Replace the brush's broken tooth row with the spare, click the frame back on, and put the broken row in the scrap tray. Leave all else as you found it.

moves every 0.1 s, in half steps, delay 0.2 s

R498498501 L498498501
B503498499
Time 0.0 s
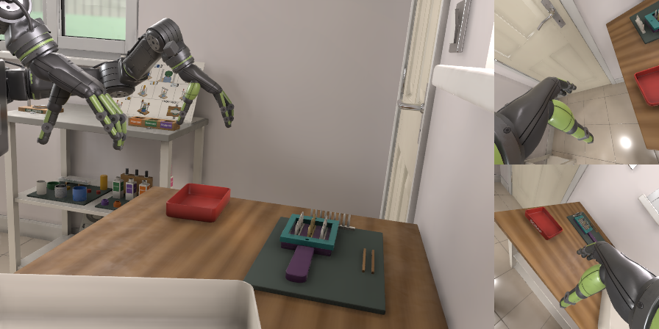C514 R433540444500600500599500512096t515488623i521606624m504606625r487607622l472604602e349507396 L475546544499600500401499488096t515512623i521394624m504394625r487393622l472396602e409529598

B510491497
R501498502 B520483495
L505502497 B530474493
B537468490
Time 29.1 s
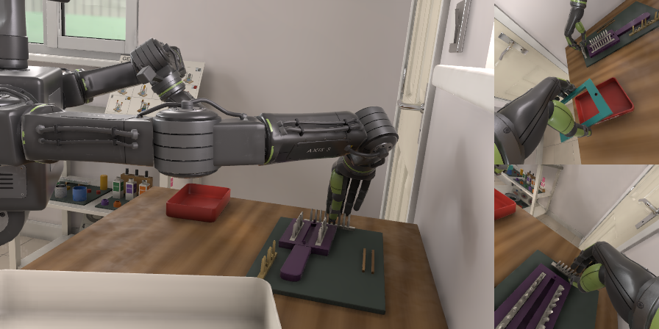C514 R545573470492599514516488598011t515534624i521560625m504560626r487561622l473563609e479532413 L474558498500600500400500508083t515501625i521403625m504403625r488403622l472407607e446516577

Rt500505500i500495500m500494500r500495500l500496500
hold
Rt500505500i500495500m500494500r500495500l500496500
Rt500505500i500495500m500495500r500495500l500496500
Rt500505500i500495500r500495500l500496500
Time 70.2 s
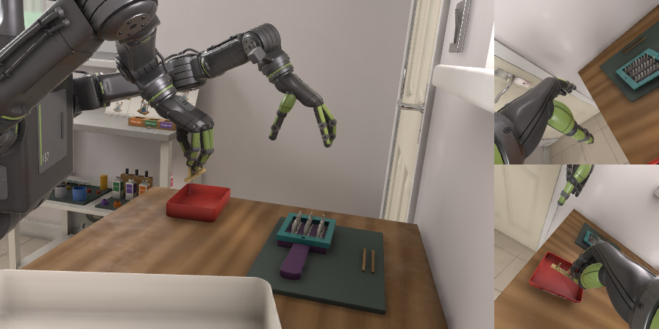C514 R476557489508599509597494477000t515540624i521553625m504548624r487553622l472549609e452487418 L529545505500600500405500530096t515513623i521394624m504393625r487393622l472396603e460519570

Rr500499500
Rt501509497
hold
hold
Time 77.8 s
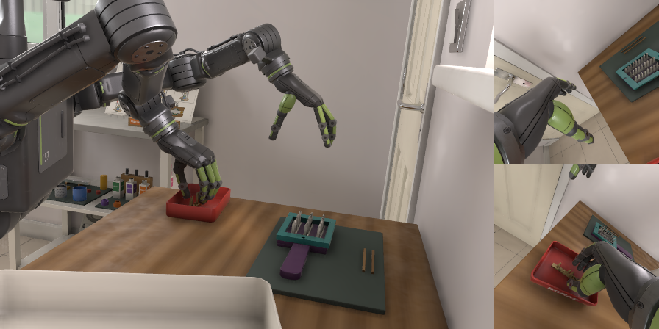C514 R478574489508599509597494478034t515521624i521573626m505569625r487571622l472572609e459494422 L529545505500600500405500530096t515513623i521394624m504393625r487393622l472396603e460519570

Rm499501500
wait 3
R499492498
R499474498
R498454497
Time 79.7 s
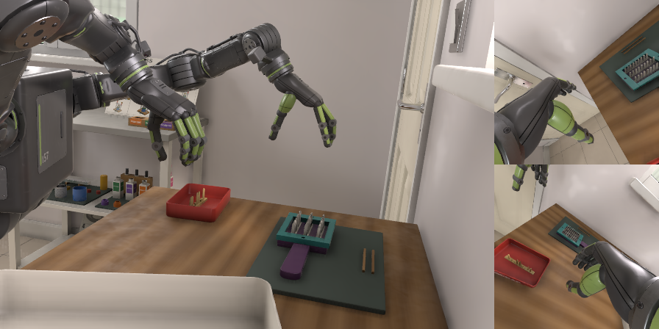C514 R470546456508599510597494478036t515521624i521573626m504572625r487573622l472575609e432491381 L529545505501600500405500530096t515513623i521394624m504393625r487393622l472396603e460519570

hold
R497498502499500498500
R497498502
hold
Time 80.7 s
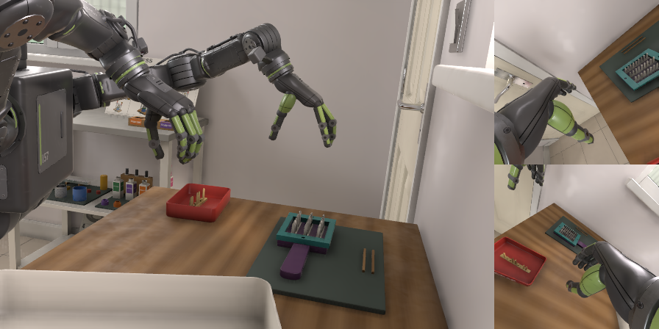C514 R470546455508599509597494478036t515521624i521573626m504572625r487573622l472575609e432492380 L529545505500600500405500530096t515513623i521394624m504393625r487393622l472396603e460519570

hold
hold
hold
hold
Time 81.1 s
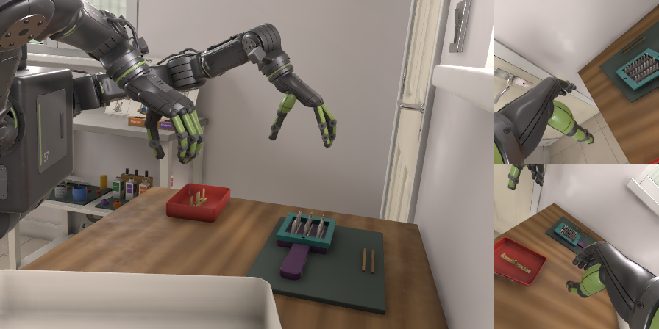C514 R470546455508599509597494478036t515521624i521573626m504572625r487573622l472575609e432492380 L529545505500600500405500530096t515513623i521394624m504393625r487393622l472396603e460519570

hold
hold
hold
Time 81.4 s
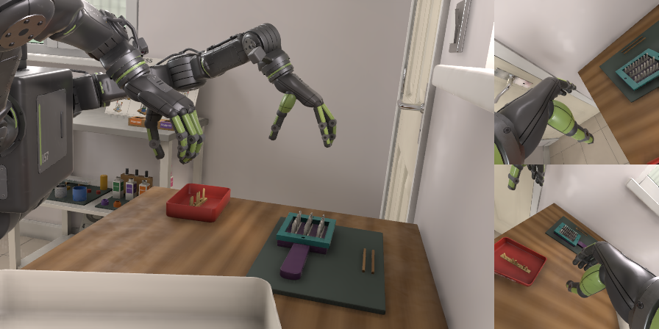C514 R470546455508599509597494478036t515521624i521573626m504572625r487573622l472575609e432492380 L529545505500600500405500530096t515513623i521394624m504393625r487393622l472396603e460519570

hold
hold
hold
hold
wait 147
done
